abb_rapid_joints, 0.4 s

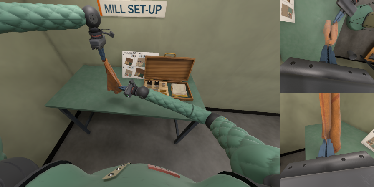R joints 44 27 -69 113 32 -23 6, 681 197 1058, 40 90 -19, 91 -35 22, 2. L joints 118 54 -112 111 106 -86 -38, 719 282 1288, -1 0 -100, -100 3 1, 3. Torso joints 827. Base. Head 3 47. Camera 144 8 1585, 67 3 -74, 5 -100 0
T_ROB_R: MoveAbsJ [44.2,27.2,-69.2,112.9,31.5,-23.4,6.4], vmax, fine, tool0;
T_ROB_R: g_MoveTo 2.1;
T_ROB_L: MoveAbsJ [118.3,53.8,-111.6,111.1,105.5,-86.0,-38.4], vmax, fine, tool0;
T_ROB_L: g_MoveTo 2.5;
Set_torso [827.0];
Set_base [0.0,0.0,0.0];
Set_head [3.1,47.0];

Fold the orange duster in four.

T_ROB_R: MoveAbsJ [61.6,30.5,-82.4,110.9,53.5,-23.3,-1.5], vmax, fine, tool0;
T_ROB_R: g_MoveTo 4.5;
T_ROB_L: MoveAbsJ [119.6,54.3,-111.4,113.5,106.4,-86.4,-29.6], vmax, fine, tool0;
T_ROB_L: g_MoveTo 0.9;
Set_head [3.2,46.9];
